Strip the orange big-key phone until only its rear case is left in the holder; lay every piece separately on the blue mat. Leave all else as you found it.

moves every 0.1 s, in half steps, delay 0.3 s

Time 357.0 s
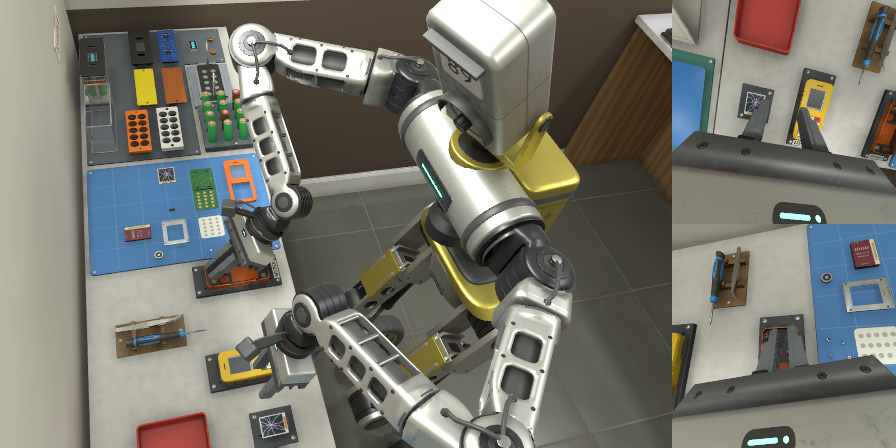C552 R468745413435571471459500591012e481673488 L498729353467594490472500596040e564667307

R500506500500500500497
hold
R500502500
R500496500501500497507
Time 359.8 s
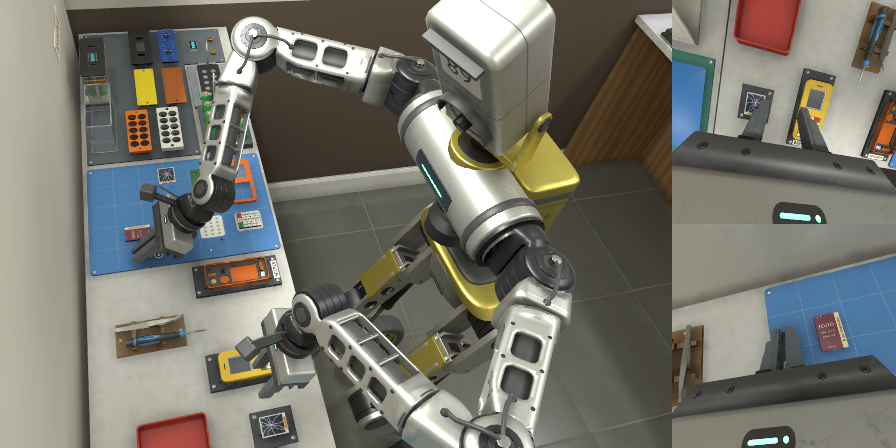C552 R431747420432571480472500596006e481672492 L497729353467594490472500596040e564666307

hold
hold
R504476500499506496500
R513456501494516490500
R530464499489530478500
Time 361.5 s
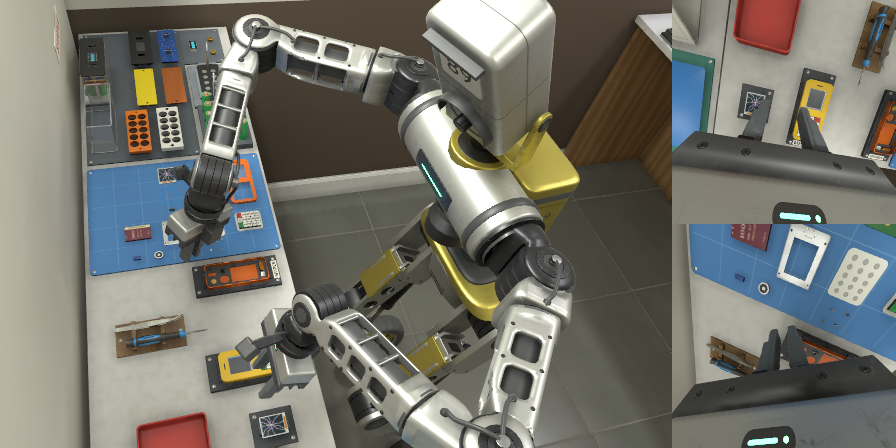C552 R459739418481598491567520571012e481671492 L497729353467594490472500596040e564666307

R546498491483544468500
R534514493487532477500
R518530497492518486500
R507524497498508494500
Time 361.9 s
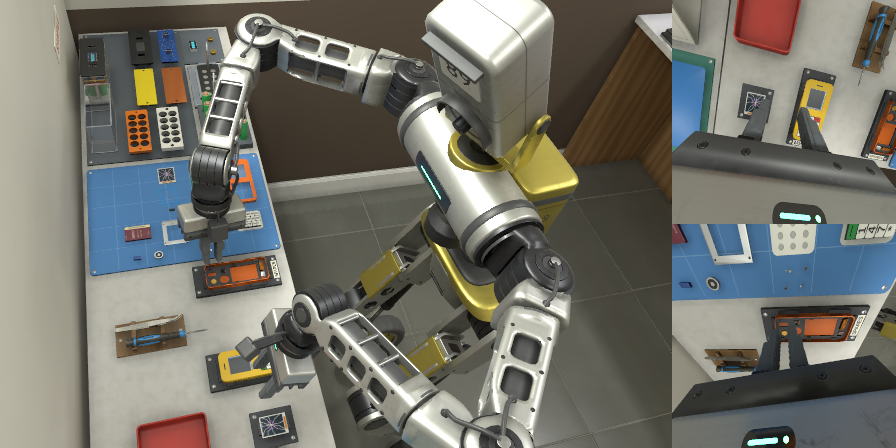C552 R470738415501598481592506540012e482673496 L497729353467594490472500596040e565667307

R502510499
hold
hold
hold
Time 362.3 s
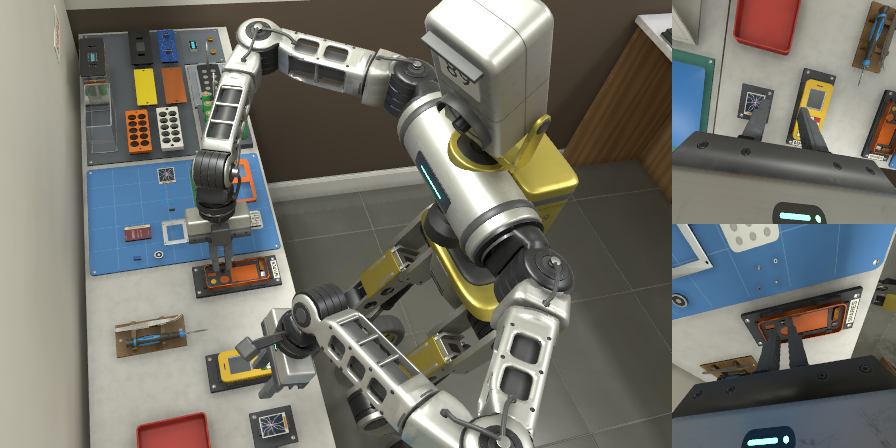C552 R474743415507597475596500527012e483677498 L497729353467594490472500596040e565667307

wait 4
R500512500
R500524500497500499500
R500524500
R498516501
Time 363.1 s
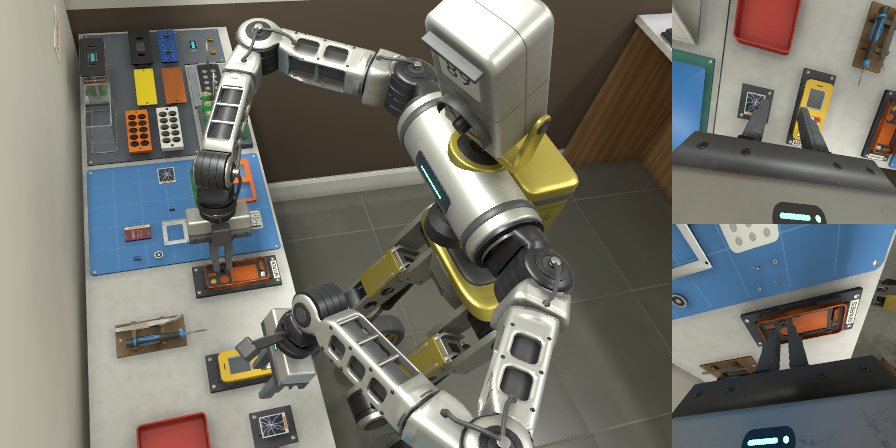C552 R474743415507597476596500527012e483677498 L497729353467594490472500596040e565667307

R500508500
hold
hold
R500504500500500500496
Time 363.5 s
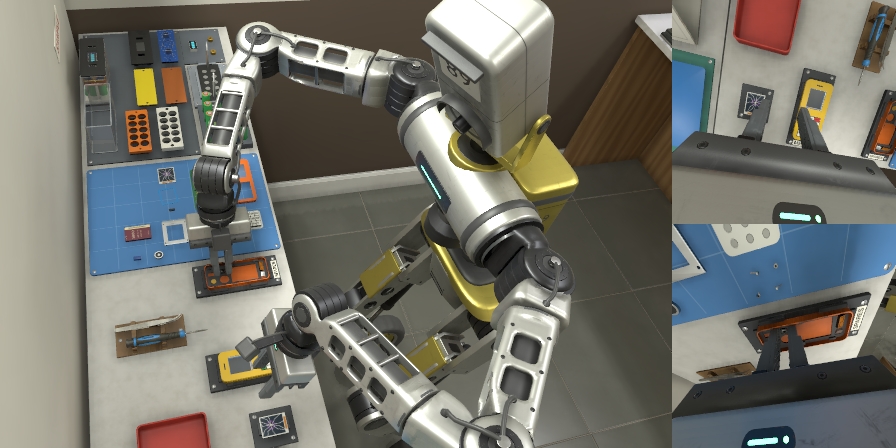C552 R474747415507596474596500527012e483679498 L498729353467594490472500596040e564667307

hold
R500504500500500500497
hold
hold
R500500500
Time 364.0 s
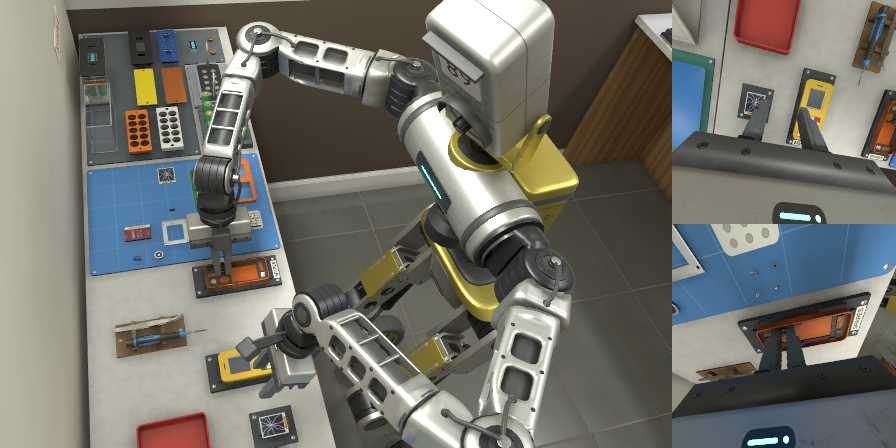C552 R474747415507596474596500527009e483679498 L498729353467594490472500596040e565667307

R500492500
R500482500
R500476500
R500482500
hold
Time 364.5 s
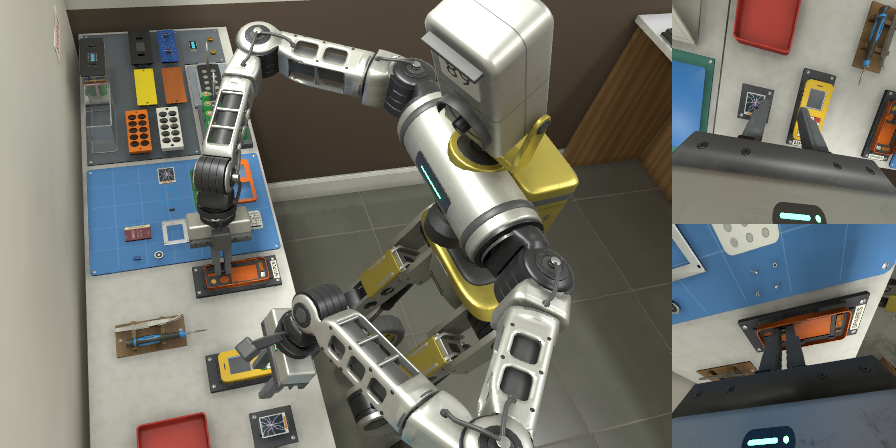C552 R474746415507596474596500528008e483679498 L497729353467594490472500596040e565667307

hold
hold
R485492512
R468484523
R446492538
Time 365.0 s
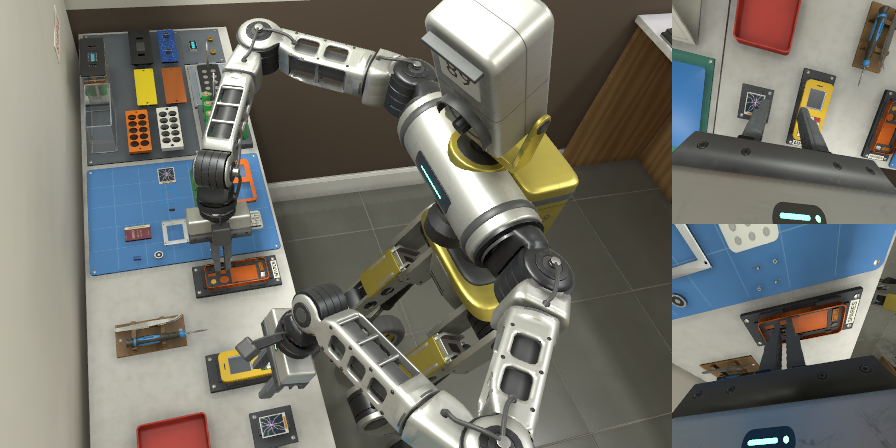C552 R474743415507596474596500527008e483677499 L497729353467594490472500596040e565667307

R434508547
R440522545
R457528532
R478530515
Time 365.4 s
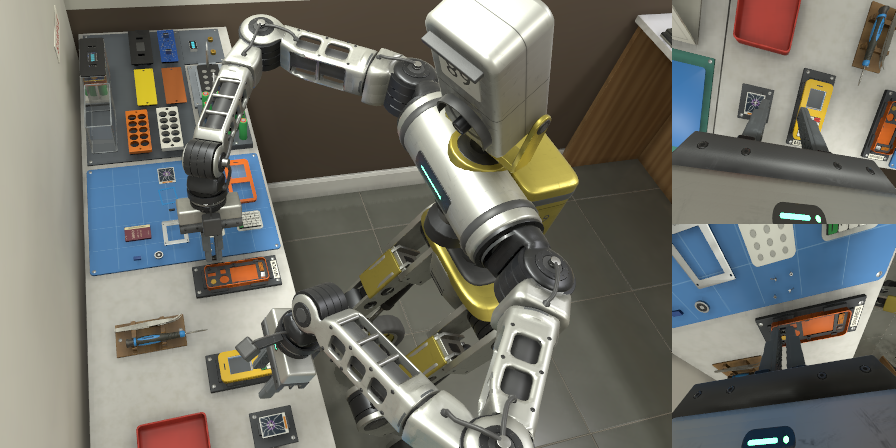C552 R467741419507596474596500527008e484677502 L497729353467594490472500596040e565667307

R493528505
R500516500
R502506499500500500507
hold
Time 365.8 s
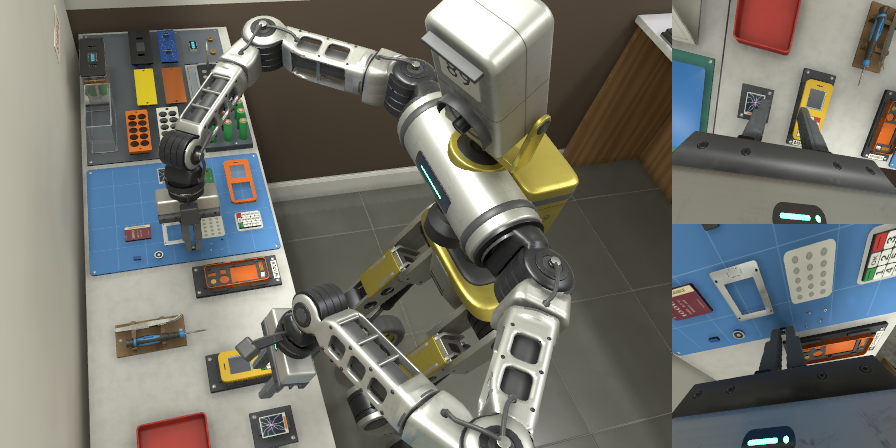C552 R458747427508596474596500527008e485680504 L497729353467594490472500596040e565667307

hold
hold
hold
hold
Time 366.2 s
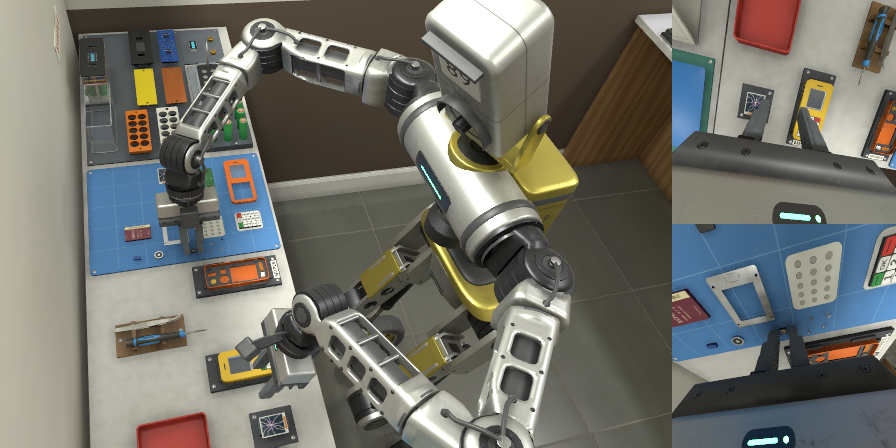C552 R458748427508596474596500527015e485681504 L497729353467594490472500596040e565667307

R503476497504506500500
R505456492506514500497
R514460480510530498500e493470481
R523480472516546496500e490470463
R528490468520554497500
R528492468522558496500
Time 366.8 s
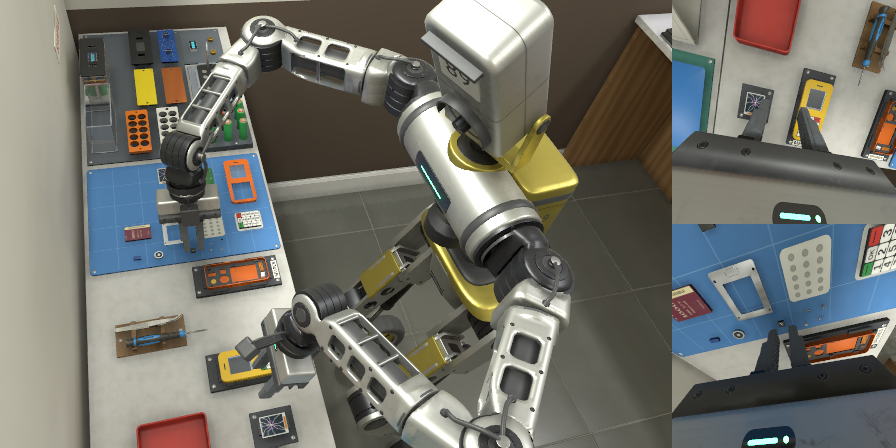C552 R459744426506597476597499523015e484678504 L497729353467594490472500596040e564667307

R528490468520558497500
R529494469520558497500
R527494470518554497500
R526498473516548498500
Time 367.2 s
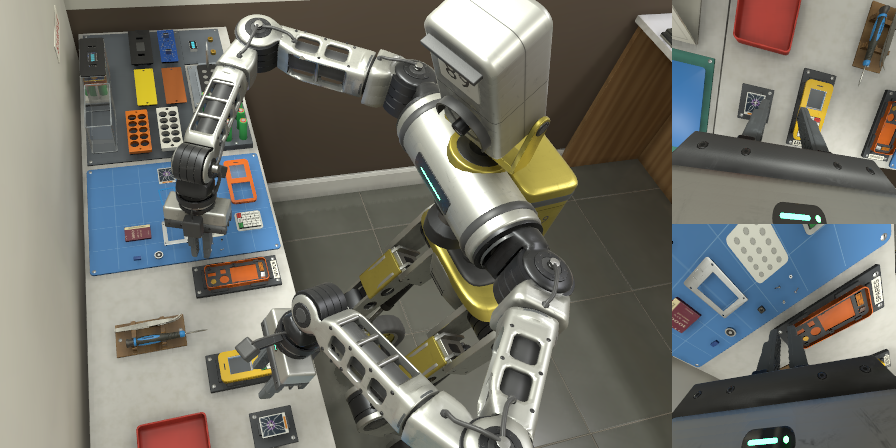C552 R464740419502599488599496485012e482673494 L497729353467594490472500596040e565667307

R518514480512534498500
R511530489507520497500
R505524496
R502508499500502500500
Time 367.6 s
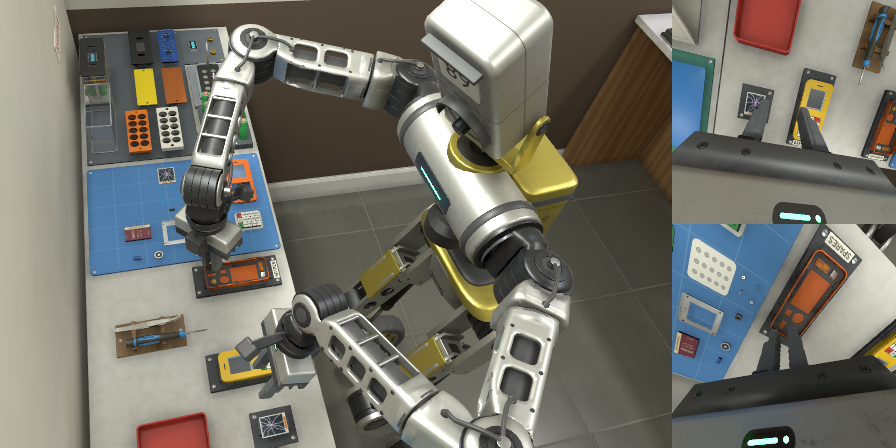C552 R470739413502600501585499448012e480670482 L497729353467594490472500596040e565667307

R500500500
hold
hold
hold
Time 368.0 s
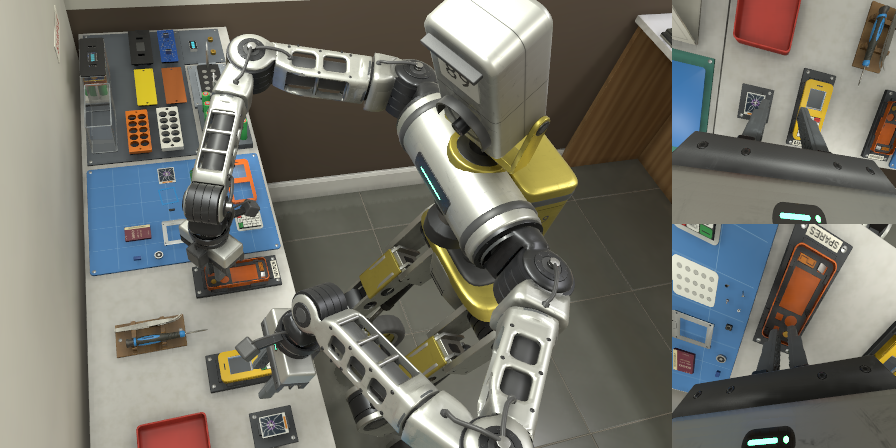C552 R471743411504600504580499440012e480672479 L497729353467594490472500596040e565667307

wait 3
R503510501
R504518500
R502516499
R499508496501502502500
R499508498
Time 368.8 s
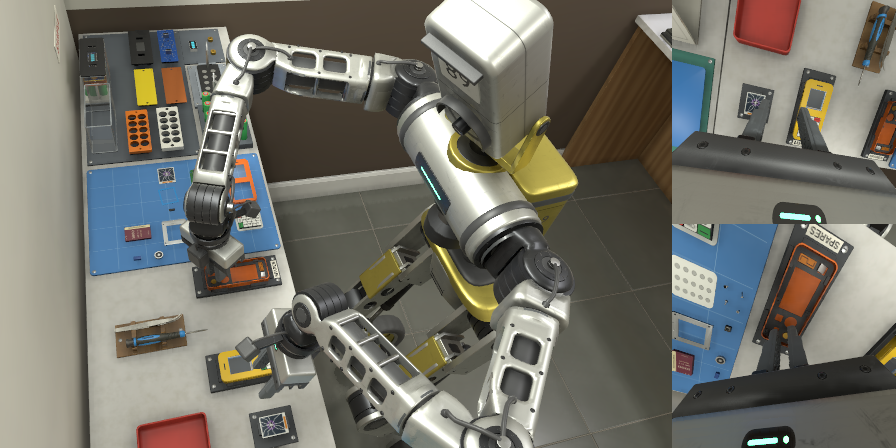C552 R472745411504600504580499440012e480673479 L497729353467594490472500596040e565667307

R500510500500500500500
R500512500
R500510500
R498512501
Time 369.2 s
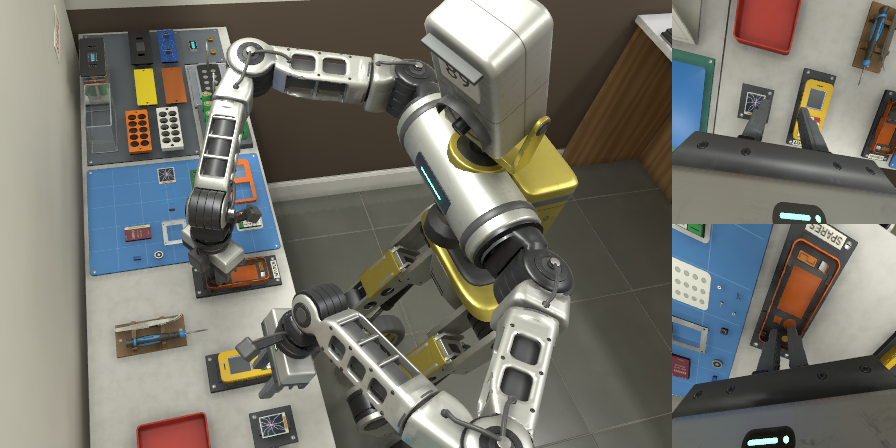C552 R472747411503600504579500439012e480674478 L497729353467594490472500596040e565667307

R498512501500500500496
hold
hold
hold
hold
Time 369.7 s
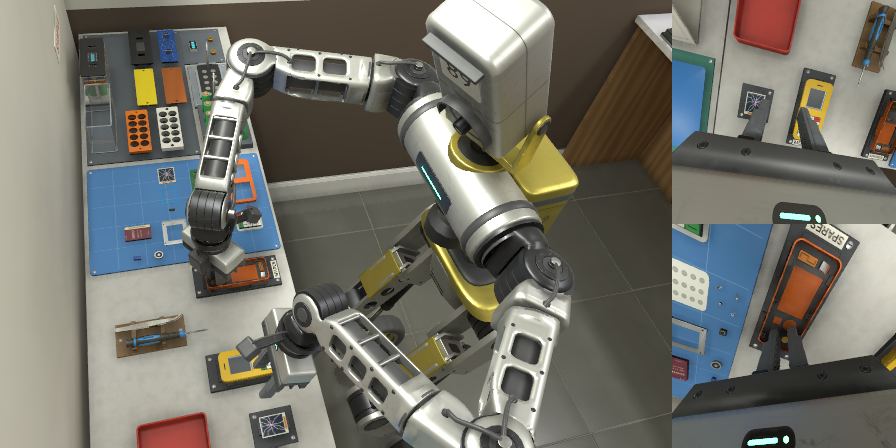C552 R472747411503600504579500439012e480674478 L498729353467594490472500596040e565667307

R501510502501500497497
R501508502501500497506
R501504502
R501500502
R501494502
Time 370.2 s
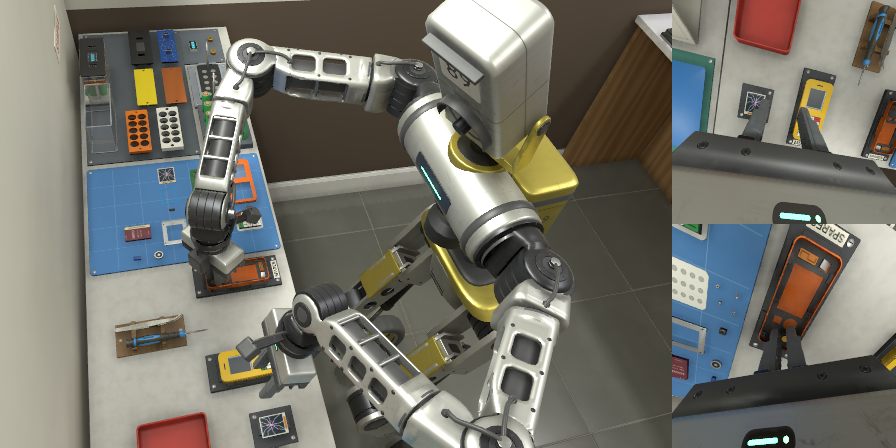C552 R471747411503600503579500439009e480674478 L498729353467594490472500596040e565668307

R501486502e500484500
R500476500
R500480500
R502492499
hold
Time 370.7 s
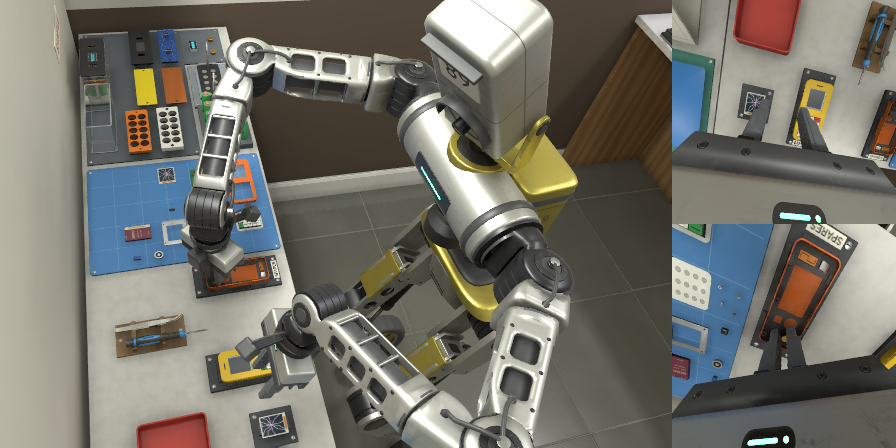C552 R472746411503600504579500439009e480673478 L497729353467594490472500596040e565667307

hold
hold
R482490514
R460484529
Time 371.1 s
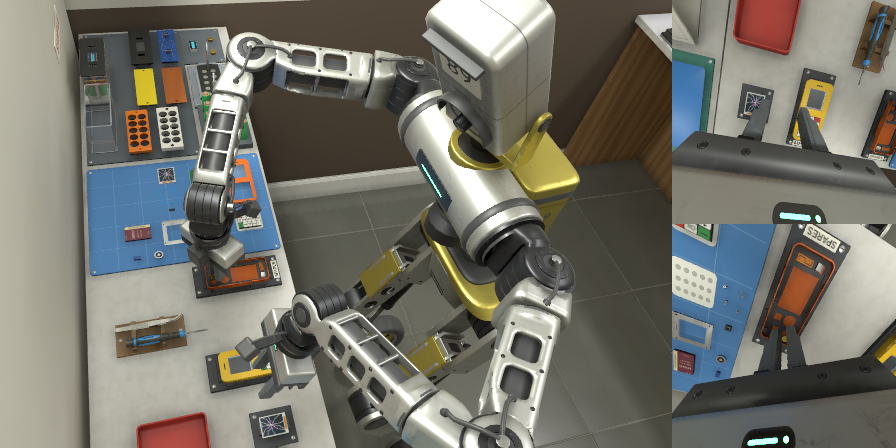C552 R472743411504600504579500439009e480671478 L497729353467594490472500596040e564667307

R436492544
R421506556
R425518555
R441524542
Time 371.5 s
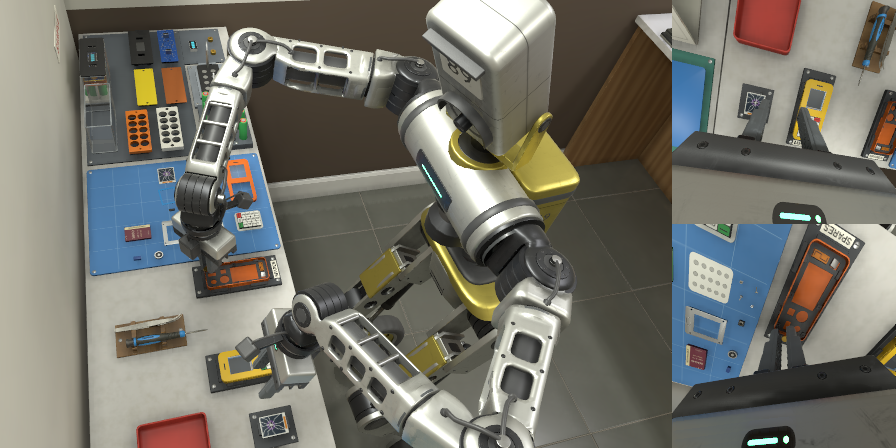C552 R466741415503600504580499439009e480670481 L497729353467594490472500596040e564667307

R468532523
R488532507
R498520501
R500506500501500502510
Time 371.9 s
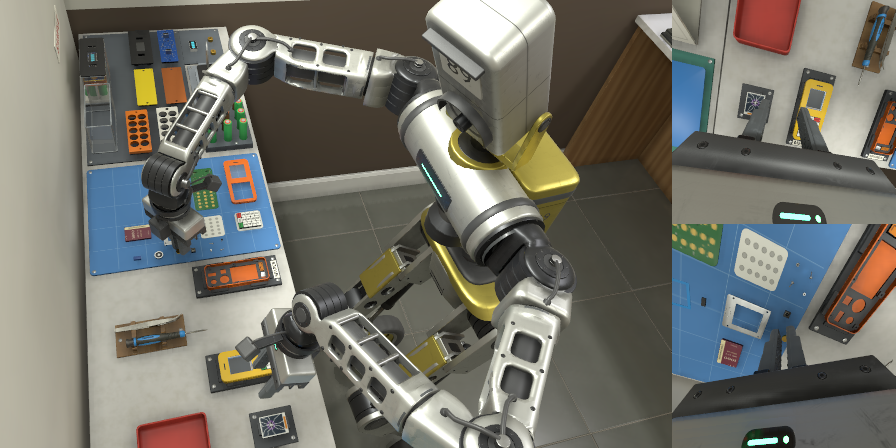C552 R452745425504600504579499439009e480673486 L497729353467594490472500596040e564667307

R502500499500500500505
R502500499500500500500
hold
R500500500
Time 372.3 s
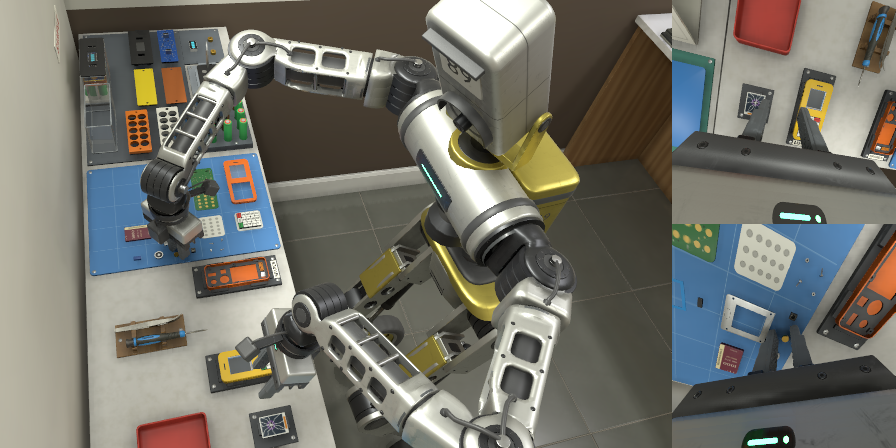C552 R451749426503600504579500439014e480675486 L497729353467594490472500596040e564667307

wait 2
R507474495502506495540
R515452490506514489540
R531456480515528479540
R547476471523540470510
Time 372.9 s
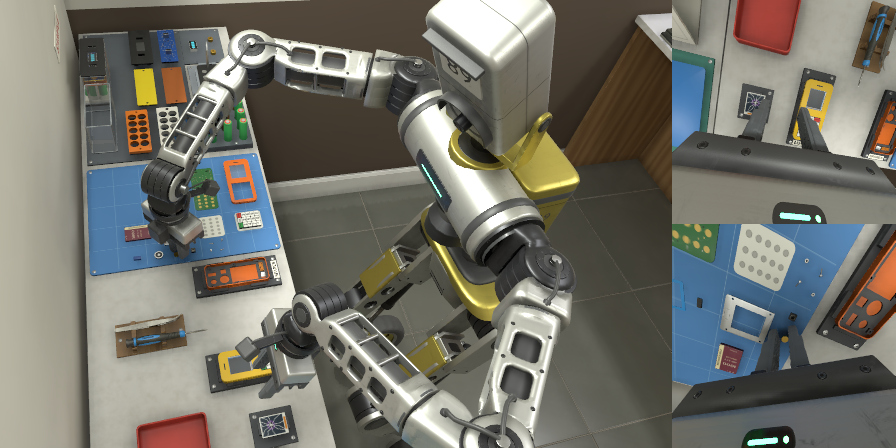C552 R451749426503600504579500439014e480675486 L497729353467594490472500596040e564667307

R553484465525546465500
R555484464527548464500
R553484465525548465500
R548488464522542468500
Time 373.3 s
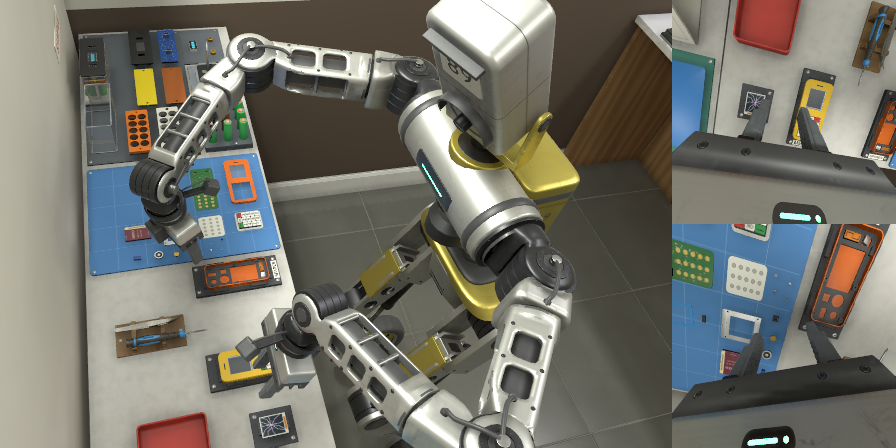C552 R458741422519597512566496425060e480673478 L497729353467594490472500596040e564667307

R533508474515530477500
R520528486510518487500
R509524496504508494500
R502510499
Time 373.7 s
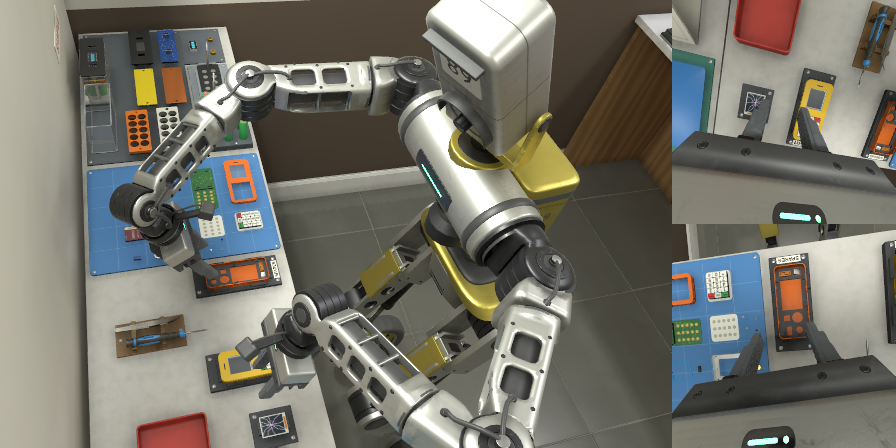C552 R469737414549586516535498406060e481677464 L497729353467594490472500596040e564667307

hold
hold
hold
hold
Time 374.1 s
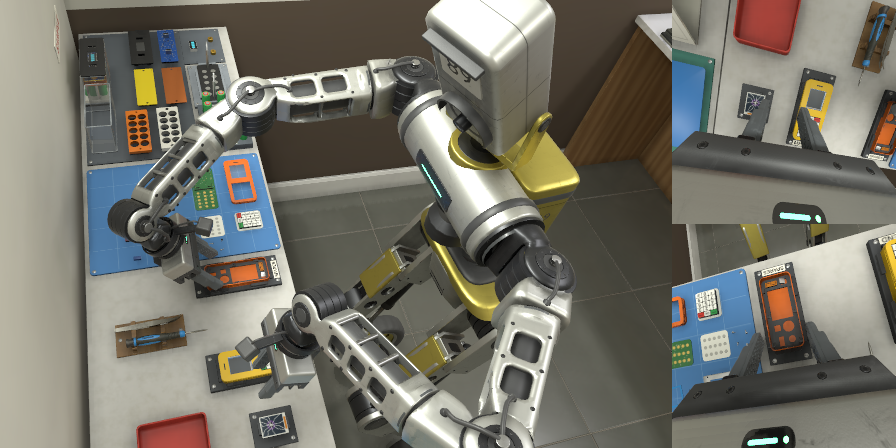C552 R471741412555582515527500404060e482681461 L497729353467594490472500596040e564667307

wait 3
R500510500
R503520501
R503520501
R500514500
hold
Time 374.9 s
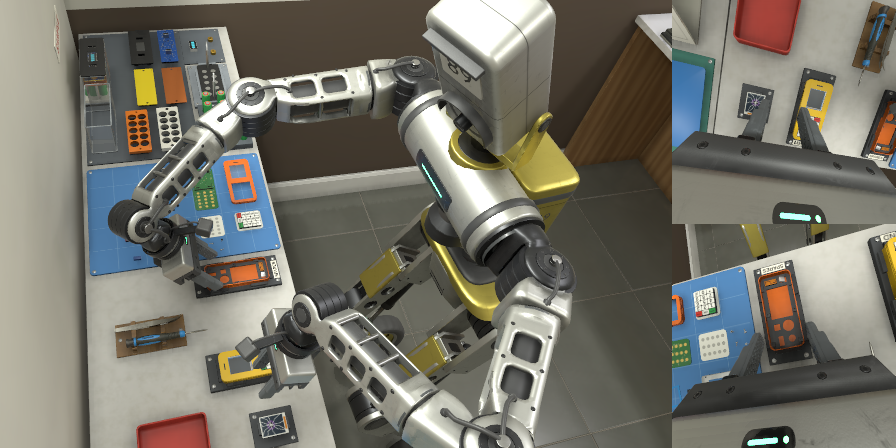C552 R472744412555582515527500404060e482682460 L497729353467594490472500596040e564667307

hold
R500500500
R500500500500500500488
hold
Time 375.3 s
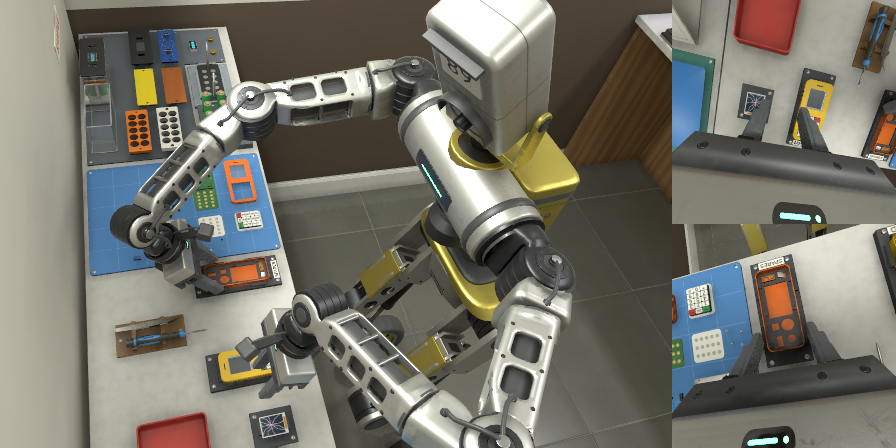C552 R472745412555582515527500404060e483683460 L497729353467594490472500596040e564667307

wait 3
R500500500500500500496
R500496500
R500488500
R500482500
R500480500
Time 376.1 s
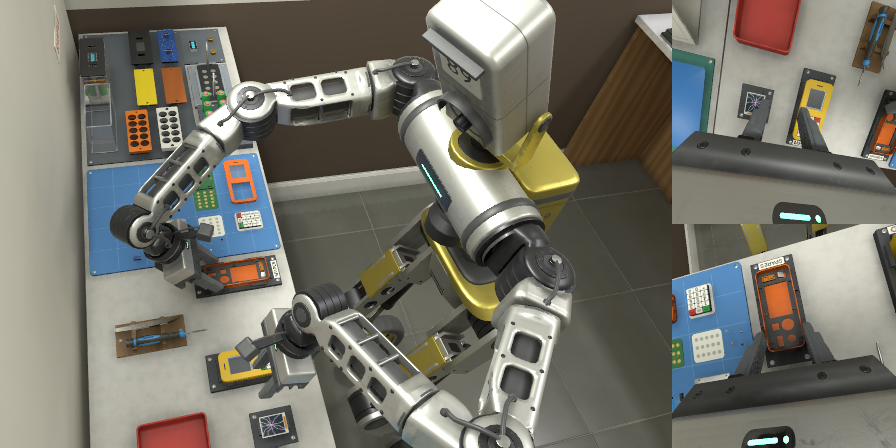C552 R471745412555582515527500404051e483683460 L497729353467594490472500596040e564667307

R500486500
R500492500
R500498500
hold
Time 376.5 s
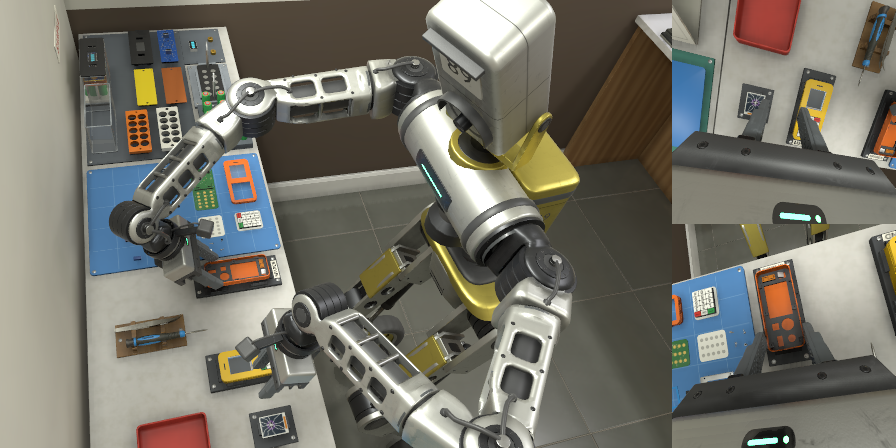C552 R472742412555582515527500404051e482682461 L497729353467594490472500596040e564667307

hold
R484484513501506508500
R464466529500514517500
R438460550500526528500
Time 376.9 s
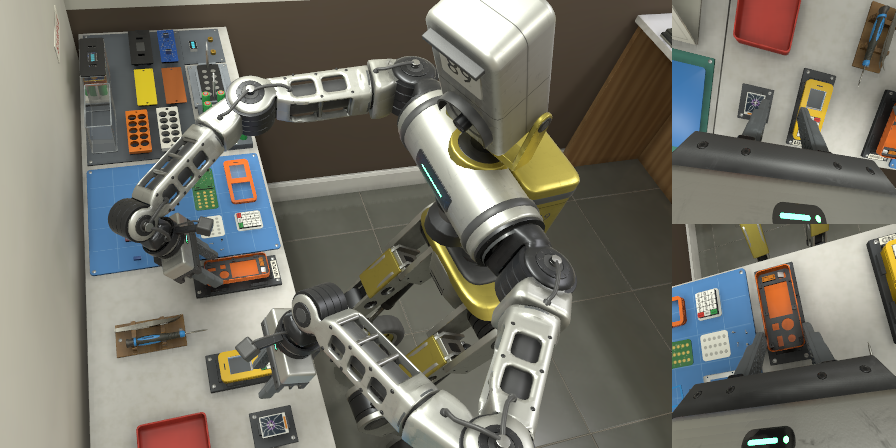C552 R471741412555582515527500404051e482681461 L497729353467594490472500596040e564667307

R418464566499534535500
R407466575498538539500e499448591
R406466577500538543500e505450584
R404464578503538546500e510458576
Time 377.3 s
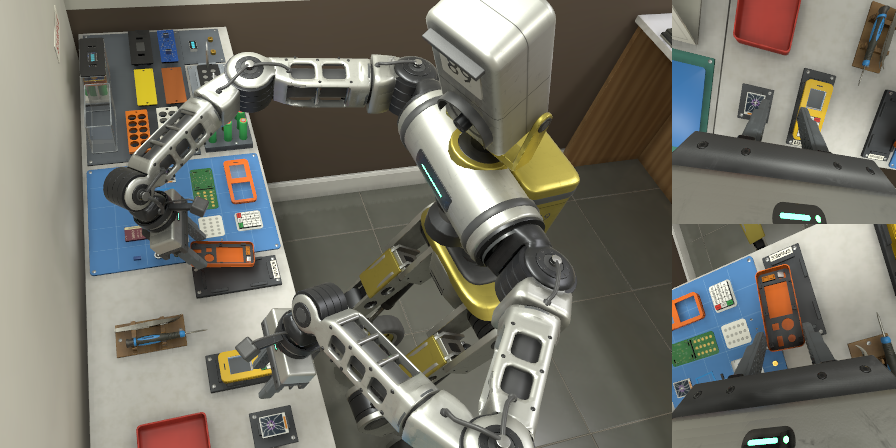C552 R462735420543590509513503401051e480675470 L497729353467594491472500596040e564667307

R403466576505540547500e512468564
R407472570510542548500
R414478566516542547500
R420482559523540547500
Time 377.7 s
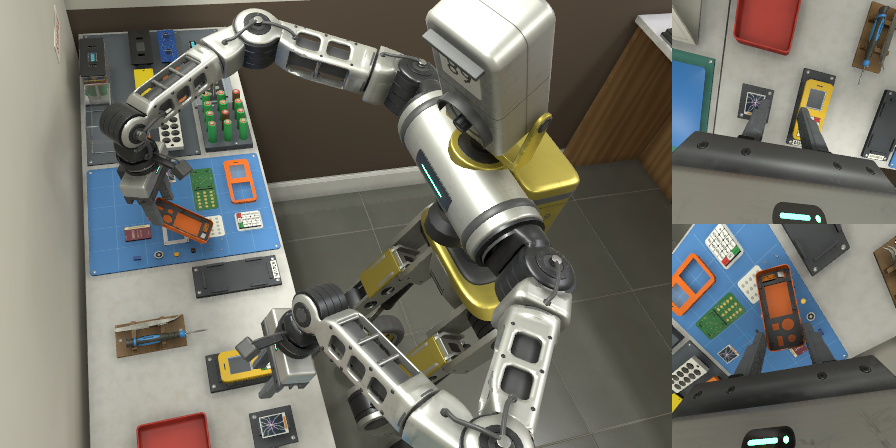C552 R439726439509600501479503402051e482664491 L497729353467594491472500596040e564667307

R424486553524540546500
R428488552524540546500
R436488546527538547500
R466494524531528548500
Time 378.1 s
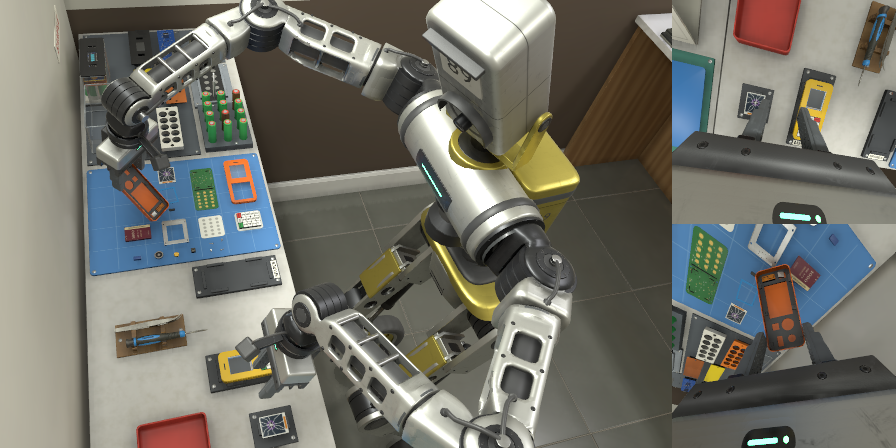C552 R421723452477596518449504414051e483660494 L497729353467594490472500596040e564666307

R499502496538516549500
R521510477540506549500e493510449
R533512468541502544500e493524443
R532512472536502538500e495524438
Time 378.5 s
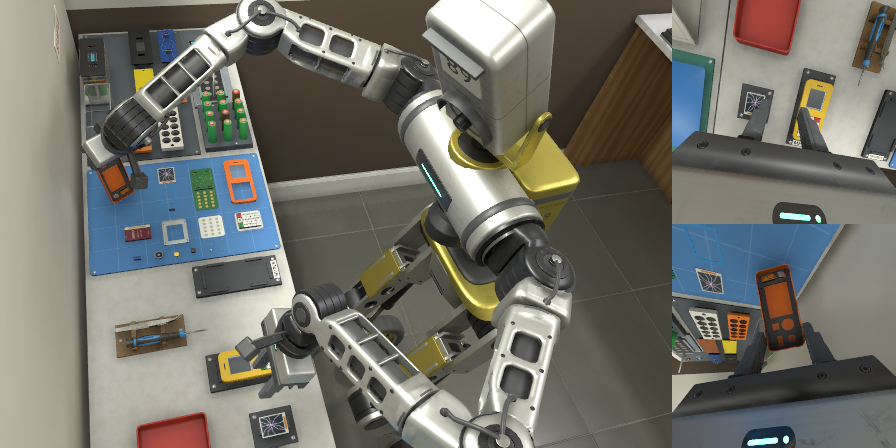C552 R413721458456579542432501427051e483659489 L497729353467594490472500596040e564666307

R524508478529500532500
R517506483523500527500
R514508486521500522500
R513508489521500522500
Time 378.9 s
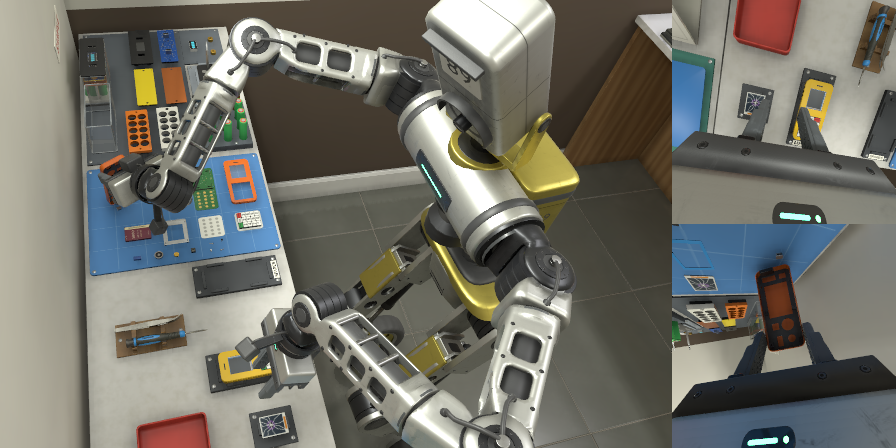C552 R419723452437547562430500428051e481662477 L497729353467594490472500596040e564667307

R513508489521500522500
R513510489521500522500
R513512489521500522500
R511512489519500522500
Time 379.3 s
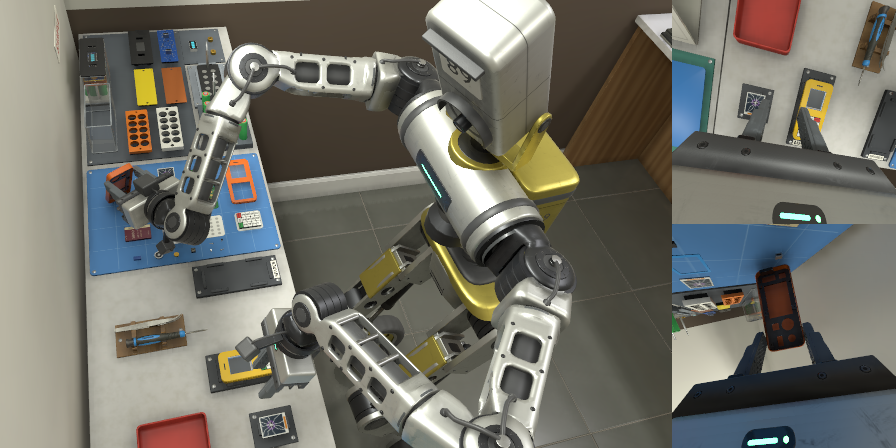C552 R422725449430524567431500428051e481667467 L497729353467594490472500596040e564667307

R510510492518500519500
R507508495511500511500
hold
hold
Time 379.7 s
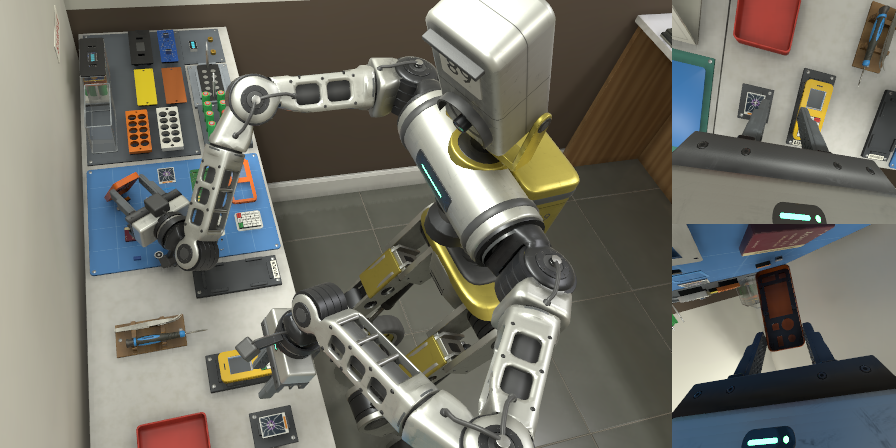C552 R424727447428502569431500428051e483675458 L497729353467594490472500596040e564667307

hold
hold
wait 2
R487482511489500487500
R474466523477502474500
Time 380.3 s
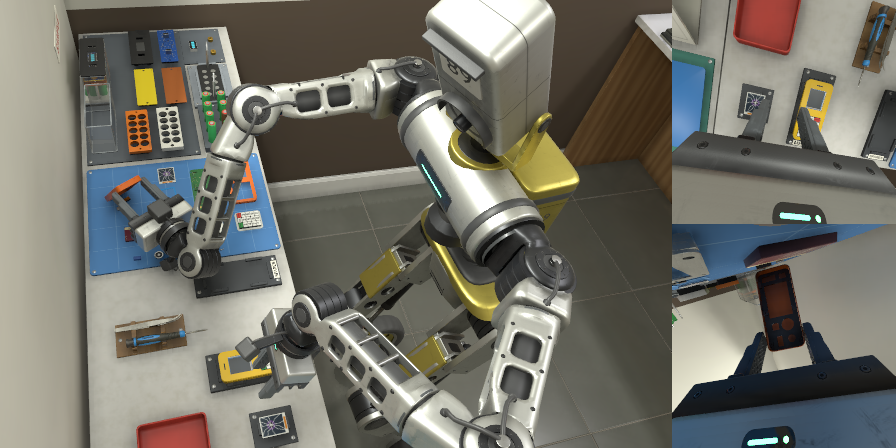C552 R425728447428498569431500428051e483678456 L497729353467594490472500596040e564667307

R467468532467502464500
R466482535459500456500
R464484533454500453500e496458600
R464482533454500453500e501476596
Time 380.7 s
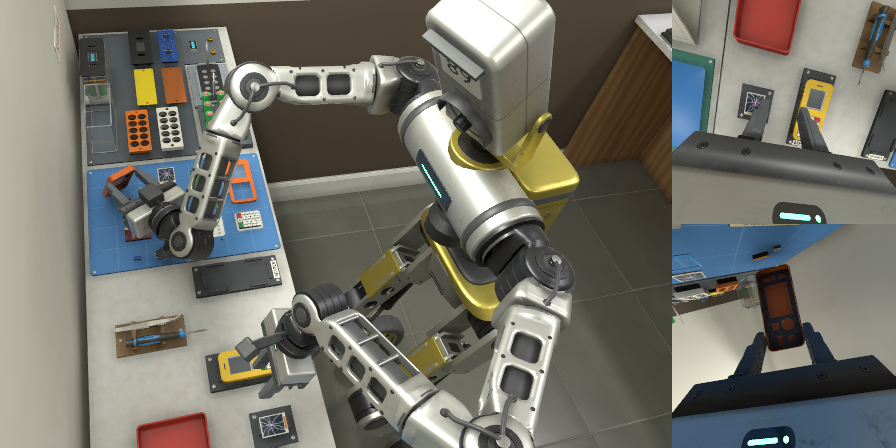C552 R422723450429515569430500429051e482671462 L497729353467594490472500596040e564667307

R465482533454498453500
R473486525456496453500
R501494502462488451500
R530506478468476450500
